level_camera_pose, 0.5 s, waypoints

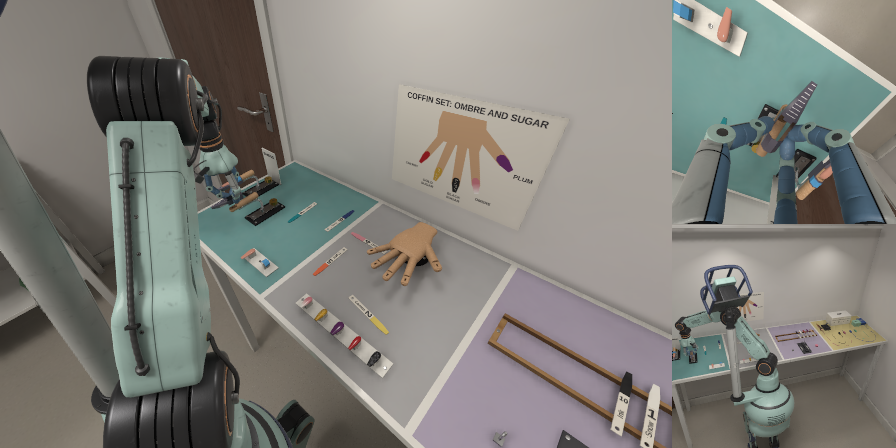R -323 484 688, 3 100 -1, -71 3 70, 14, tips 0 -22 147, 7 9 142, -8 9 142. Base. Camera 1449, -4 66 75, 100 6 0
R419621422503600499429503570014t500500500i500500500m500500500 B500500500

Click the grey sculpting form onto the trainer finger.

R419621422504600497428505569000t500512495i498492498m501494499
